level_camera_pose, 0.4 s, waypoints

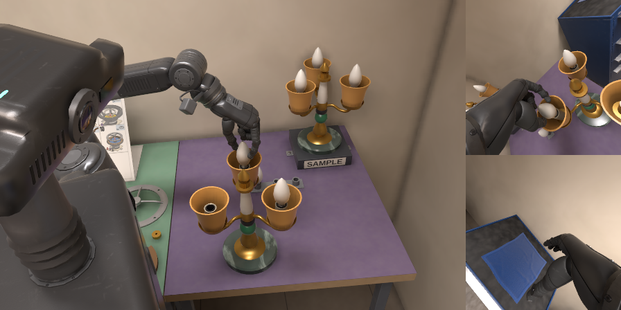R 307 300 -105, 0 100 0, 93 0 37, 96, tips 15 -12 123, 21 106 124, 4 106 125, -13 107 122, -28 104 102. L -19 547 702, 0 100 0, -99 0 15, 12, tips 0 -27 124, 29 -65 126, 7 -44 71, -10 -41 65, -21 -41 58. Base. Camera 811, -5 62 78, 100 8 0
R577575224500600500593500537096t500500500i500500500m500500500r500500500l500500500 L495637425500600500401500515012t500500500i500500500m500500500r500500500l500500500 B500500500

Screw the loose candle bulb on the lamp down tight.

Lt515498499i486502499l499500499
